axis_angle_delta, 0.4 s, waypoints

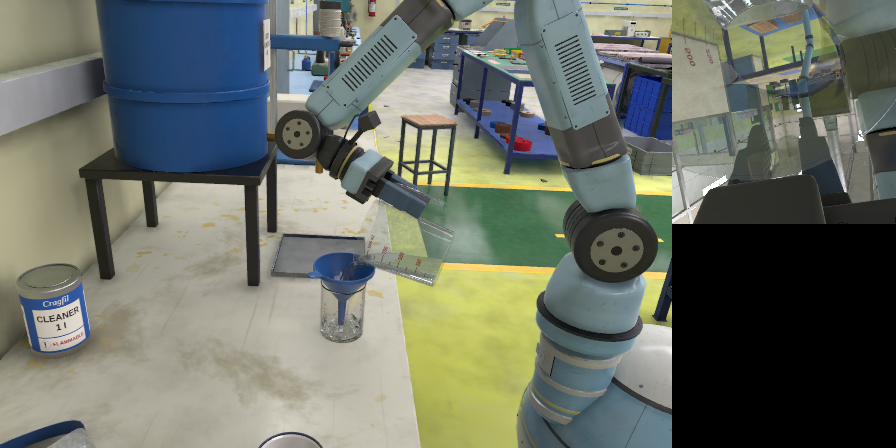R 517 83 277, -87 30 -39, -32 -95 0, 26. Camera 636 909 586, 2 -92 -39, -100 -3 3

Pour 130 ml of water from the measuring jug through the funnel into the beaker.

position: 0.6 -0.2 0.4; rotation: 0.31 0.95 0.00 3.2; gripper: 0.0
